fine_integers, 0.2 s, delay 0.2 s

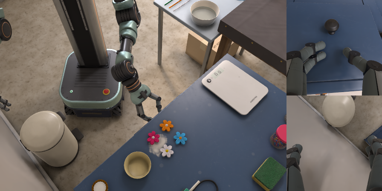R 544 -238 213, 0 0 -100, 0 100 0, 126, tips 0 -75 146, 12 74 147, -12 74 147. L 540 444 151, 41 52 -75, -72 69 8, 34, tips 0 26 146, 12 -25 146, -12 -25 147. Camera 1020 450 1126, -50 -5 -86, -3 100 -4
54412,-23762,21318,8,-31403,22,12610,0,-7488,14559,1152,7361,14675,-1152,7362,14675,54017,44446,15095,-9392,22805,4644,3407,0,2619,14563,1151,-2538,14640,-1152,-2458,14682

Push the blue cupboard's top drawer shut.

54447,-23745,21296,8,-31407,21,12610,0,-7487,14560,1152,7360,14675,-1152,7360,14675,55325,45767,15106,-9150,22657,4752,3498,0,2604,14553,1152,-2528,14645,-1151,-2682,14748
